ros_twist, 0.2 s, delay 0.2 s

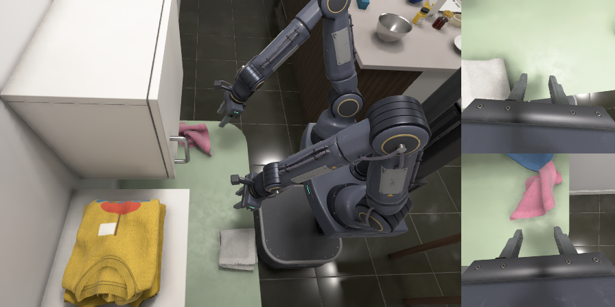R 504 -213 947, 40 3 -92, 6 -100 0, 57. L 450 110 902, 35 -7 -93, -20 -98 0, 38. Base. Camera 564 425 1735, -10 -51 -85, -100 4 9

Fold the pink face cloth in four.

right_twist: {linear: {x: 0.038, y: -0.041, z: -0.041}, angular: {x: 0.01, y: -0.07, z: 0.14}}
right_gripper: {position: 0.054}
left_twist: {linear: {x: 0.050, y: -0.181, z: -0.018}, angular: {x: -0.02, y: -0.12, z: -0.35}}
left_gripper: {position: 0.044}
cmd_vel: {linear: {x: 0.000, y: 0.000}, angular: {z: 0.00}}
